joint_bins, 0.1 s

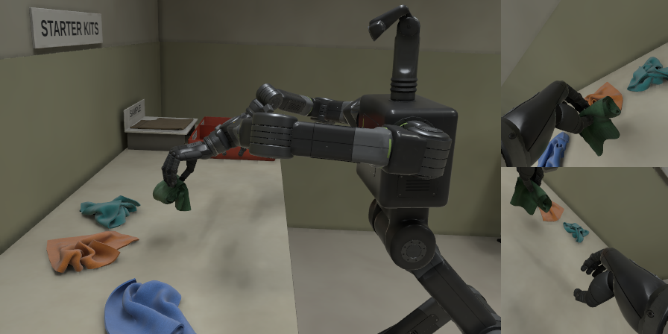R joints 59 75 -46 123 64 -70 38, 455 -311 202, 9 1 -100, 99 15 9, 40, tips 15 19 124, 21 74 125, 4 74 125, -13 75 122, -28 77 109. L joints 99 6 -103 84 37 -84 100, 610 -25 191, 37 9 -92, -90 -21 -39, 7, tips 16 -32 125, 21 -54 126, 4 -54 126, -13 -48 122, -27 -49 109. Torso joints 281. Base. Camera 408 1170 602, -1 -96 -29, -100 0 4

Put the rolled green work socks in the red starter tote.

128 128 128 128 128 128 128 106 128 128 128 128 128 128 128 128 128 128 128 128 128 128 128 128 125 129 121 128 130 125 0 128 128 128 128 128 128 128 128 128 128 128 128 128 128 128 128 128 128 128
